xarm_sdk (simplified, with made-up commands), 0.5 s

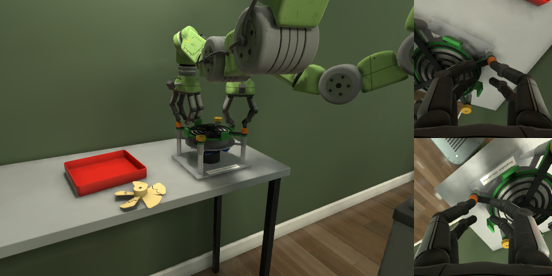R 465 -47 973, -1 0 -100, 60 80 -1, 24, tips 18 -20 145, 18 20 146, -18 20 147, -18 -20 146. L 604 75 972, 3 2 -100, 95 31 4, 24, tips 18 20 145, 18 -21 147, -18 -20 147, -18 20 147. Base. Camera -171 519 1205, 78 -54 -32, -56 -83 2
right.set_servo_cartesian([465.4, -47.1, 972.6, -179.6, -0.2, 143.4])
right.set_gripper_position(160)
right.move_thumb(18.3, -19.9, 145.4)
right.move_index(18.4, 19.8, 146.1)
right.move_middle(-18.4, 20.4, 146.5)
right.move_ring(-18.4, -20.4, 146.5)
left.set_servo_cartesian([603.9, 74.8, 971.5, 177.8, -0.5, 108.3])
left.set_gripper_position(164)
left.move_thumb(18.5, 19.7, 145.1)
left.move_index(18.4, -20.7, 147.2)
left.move_middle(-18.4, -20.1, 146.7)
left.move_ring(-18.4, 20.4, 146.5)
base.move(0.0, 0.0, 0.0)

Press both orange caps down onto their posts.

right.set_servo_cartesian([466.7, -47.2, 977.8, -180.0, 0.1, 143.2])
right.set_gripper_position(174)
right.move_thumb(18.3, -21.8, 149.3)
right.move_index(18.4, 19.6, 146.0)
right.move_middle(-18.4, 20.6, 146.5)
right.move_ring(-18.4, -20.5, 146.4)
left.set_servo_cartesian([603.6, 74.3, 977.8, 180.1, -0.1, 108.1])
left.set_gripper_position(179)
left.move_thumb(17.5, 21.7, 148.1)
left.move_index(18.4, -20.9, 147.1)
left.move_middle(-18.4, -19.4, 146.8)
left.move_ring(-18.4, 20.2, 146.4)
